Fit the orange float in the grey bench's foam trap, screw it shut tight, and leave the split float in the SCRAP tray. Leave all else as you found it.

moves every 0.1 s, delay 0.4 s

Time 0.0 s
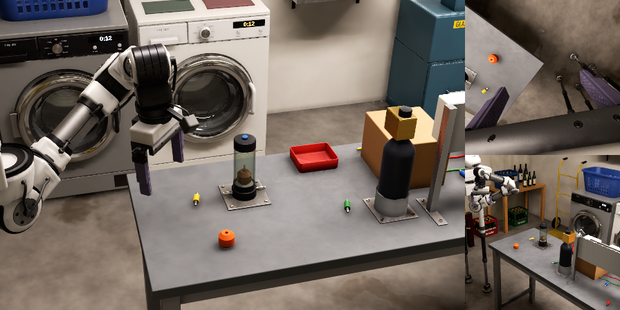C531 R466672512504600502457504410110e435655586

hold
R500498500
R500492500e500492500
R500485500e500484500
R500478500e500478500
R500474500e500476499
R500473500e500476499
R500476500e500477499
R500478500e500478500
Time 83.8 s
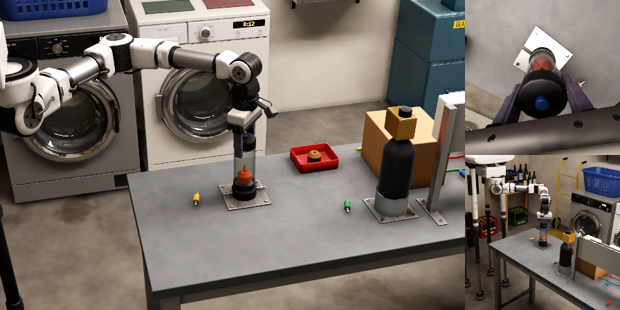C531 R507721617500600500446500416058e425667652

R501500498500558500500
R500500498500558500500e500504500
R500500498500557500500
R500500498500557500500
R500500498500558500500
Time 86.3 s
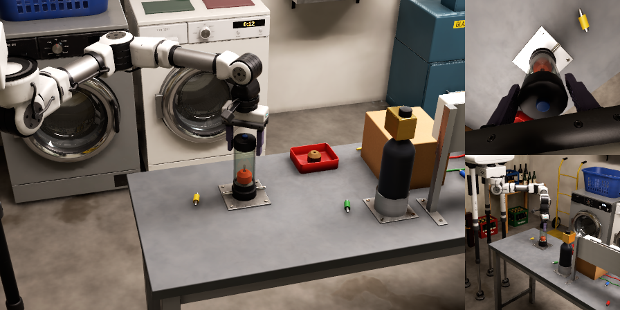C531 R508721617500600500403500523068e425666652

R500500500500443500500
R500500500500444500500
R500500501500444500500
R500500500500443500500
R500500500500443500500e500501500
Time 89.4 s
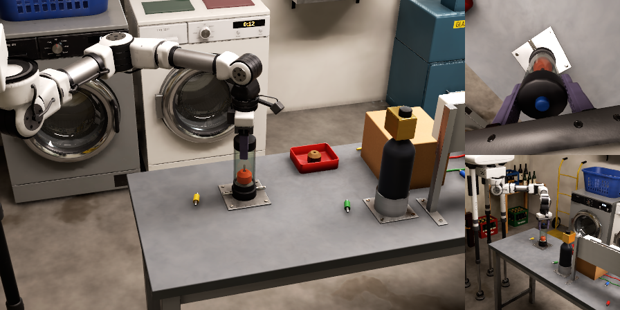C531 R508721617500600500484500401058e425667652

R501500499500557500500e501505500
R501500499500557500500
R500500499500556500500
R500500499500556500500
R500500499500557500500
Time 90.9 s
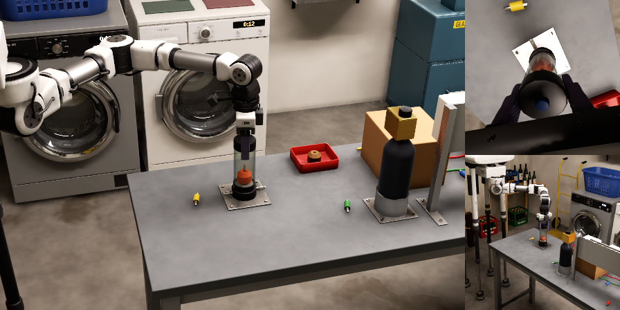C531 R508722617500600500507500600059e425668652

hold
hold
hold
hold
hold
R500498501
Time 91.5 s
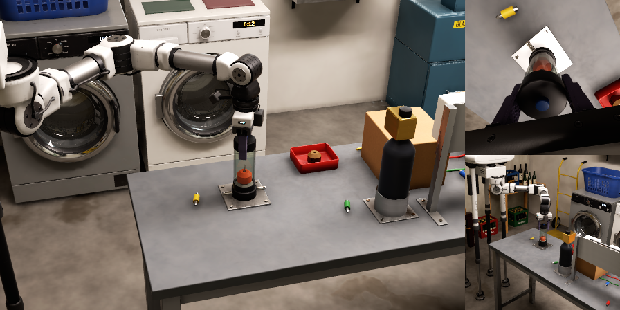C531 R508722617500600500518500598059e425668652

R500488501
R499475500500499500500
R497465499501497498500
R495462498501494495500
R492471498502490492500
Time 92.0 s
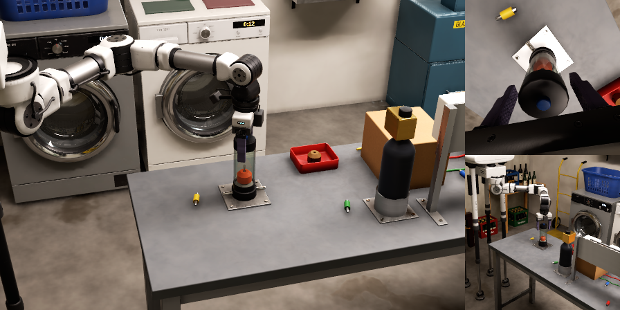C531 R508722617500600500521500598080e425668652

R489483497502488490500
R488490496502487488500e478500511
R488493496501486488500
R489495496500486488500
R488495496500487488500
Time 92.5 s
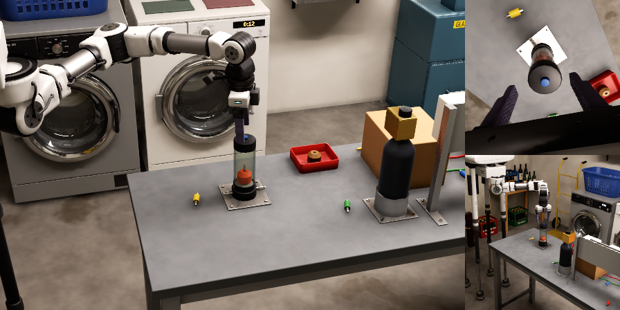C531 R506706616507600502512497599080e422660653

R488495496500487488500
R488495496499487488500
R488495496498487487500
R488494496498488487500
R489494497498488488500
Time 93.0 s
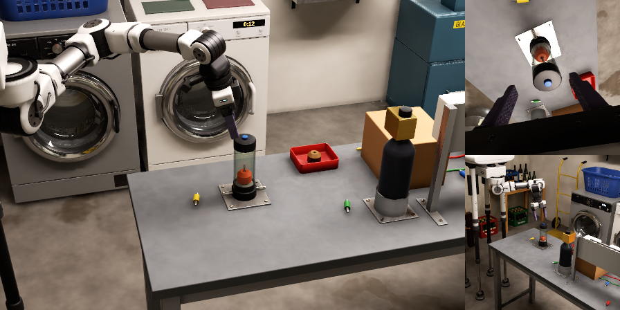C531 R499702614527596509487495599080e410660659

R490495497497489488500
R492496497498492490500
R493497498498494493500
hold
R499500500500499499500
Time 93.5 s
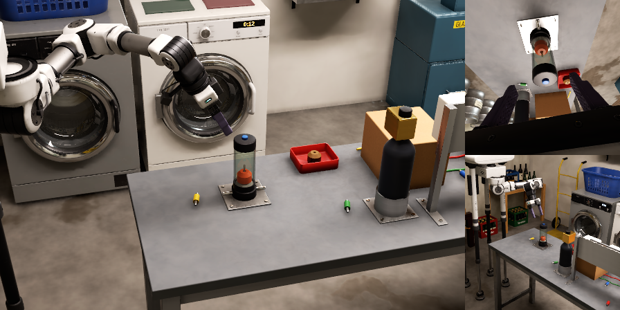C531 R493699612546588515464503593080e400662662

R500500500
hold
hold
hold
hold
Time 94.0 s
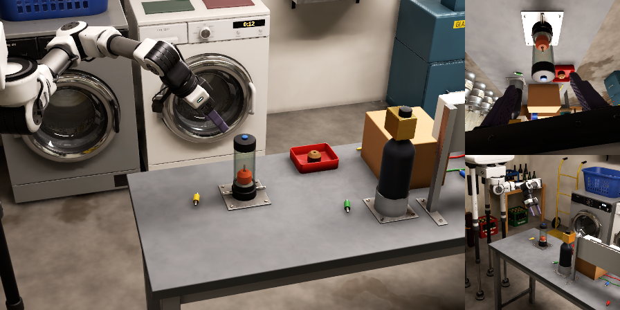C531 R490698611554582517456510589080e395664663

hold
hold
hold
hold
hold
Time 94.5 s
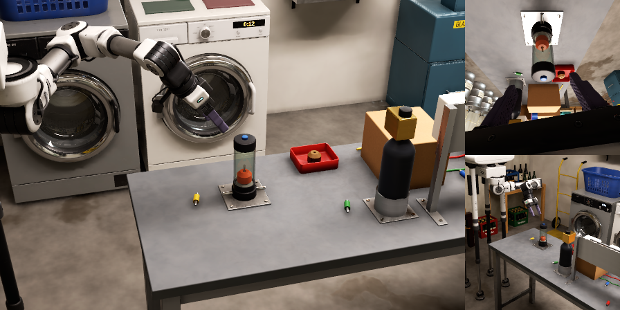C531 R490698611554582518456510589080e395663663

hold
hold
hold
hold
hold
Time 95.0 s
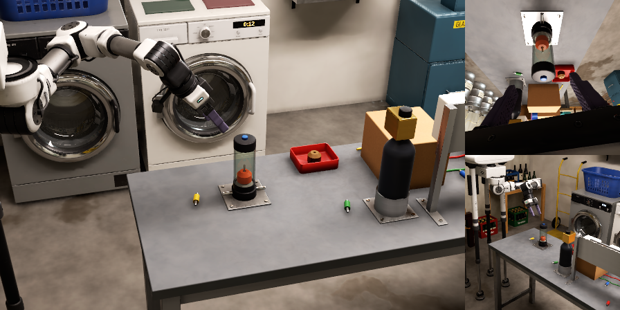C531 R490698611554582518456510589080e395663663

done
